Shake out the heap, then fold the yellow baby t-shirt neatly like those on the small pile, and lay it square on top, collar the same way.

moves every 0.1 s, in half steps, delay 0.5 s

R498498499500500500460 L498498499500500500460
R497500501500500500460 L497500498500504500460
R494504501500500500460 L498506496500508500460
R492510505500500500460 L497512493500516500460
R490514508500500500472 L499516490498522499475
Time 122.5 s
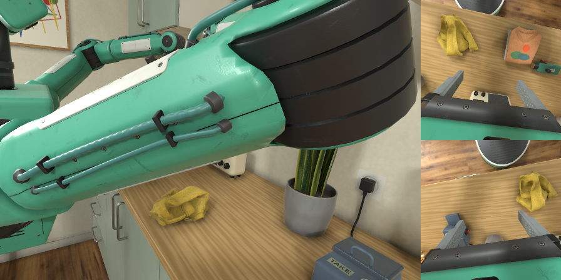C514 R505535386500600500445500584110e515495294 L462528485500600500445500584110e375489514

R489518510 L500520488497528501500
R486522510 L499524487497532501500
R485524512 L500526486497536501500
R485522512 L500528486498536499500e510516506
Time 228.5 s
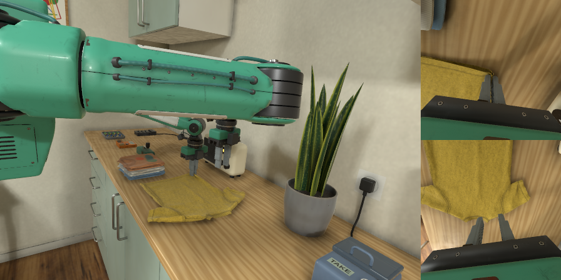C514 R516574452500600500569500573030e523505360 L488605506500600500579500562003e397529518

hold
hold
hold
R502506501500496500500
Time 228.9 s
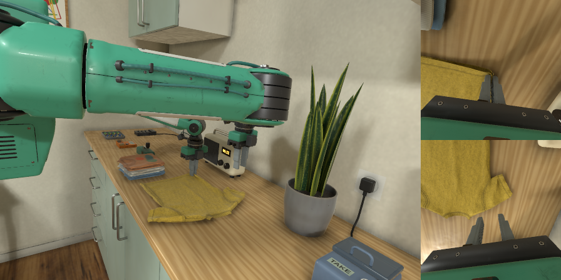C514 R531576458500600500567500574030e520507366 L488606506500600500579500562003e397529518

R503514507500492500500
R501524513500488500500
R504532517500484500500
R504538519500478500500
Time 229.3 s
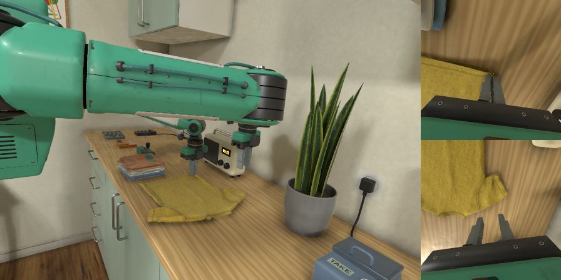C514 R533577460500600500567500574030e520507368 L488606506500600500579500562003e397529518

R507544523500476500500
R507546526500476500500
R507544526503476499500
R506542520503476499500
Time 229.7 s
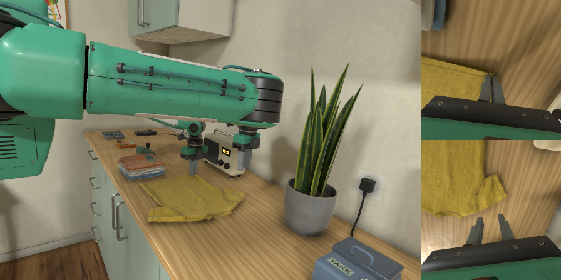C514 R534580461500600500563500578030e518509370 L488606506500600500579500562003e397529518

R505536518501480498500
R504526512500486500500
R502516508500490500500
hold
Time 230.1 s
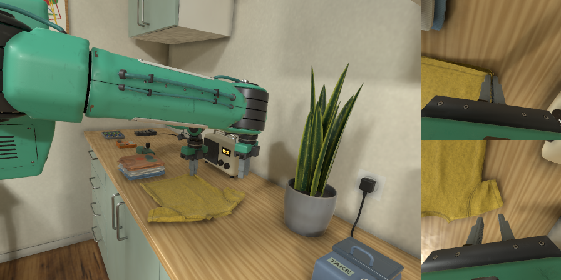C514 R535589467500600499549501587030e513515378 L488606506500600500579500562003e397529518

R499502497501498498500
hold
hold
R498502496
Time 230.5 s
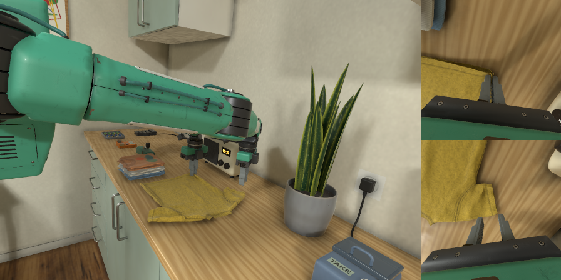C514 R537597472499600500536500593030e507520385 L488606506500600500579500562003e397529518

R498508496
R498514496
R498518496
R498522496
